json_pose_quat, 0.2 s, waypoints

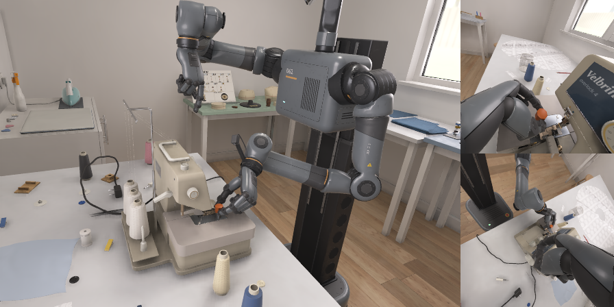R 520 -89 1123, 22 -52 -83, -16 82 -55, 0, tips 35 77 95, 30 110 121, 6 40 65, -13 38 60. L 509 170 863, 75 -14 -65, -5 -99 15, 7, tips 17 -30 123, 25 -61 124, 6 -45 64, -14 -43 56. Base. Camera 849 767 1312, -47 -79 -38, -87 49 6
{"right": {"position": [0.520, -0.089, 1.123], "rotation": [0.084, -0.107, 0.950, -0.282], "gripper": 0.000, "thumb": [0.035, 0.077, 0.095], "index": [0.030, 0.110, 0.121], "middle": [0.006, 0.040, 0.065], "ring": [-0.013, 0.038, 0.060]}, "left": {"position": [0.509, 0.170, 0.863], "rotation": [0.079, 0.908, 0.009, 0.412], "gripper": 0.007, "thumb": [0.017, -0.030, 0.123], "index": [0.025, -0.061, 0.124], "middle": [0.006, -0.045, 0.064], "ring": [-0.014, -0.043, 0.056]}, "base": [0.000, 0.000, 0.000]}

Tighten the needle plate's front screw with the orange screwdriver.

{"right": {"position": [0.521, -0.089, 1.123], "thumb": [0.035, 0.077, 0.094], "index": [0.029, 0.110, 0.121]}, "left": {"position": [0.509, 0.168, 0.864], "rotation": [0.053, 0.905, 0.066, 0.416], "gripper": 0.000, "thumb": [0.020, -0.044, 0.119], "index": [0.024, -0.048, 0.120]}}
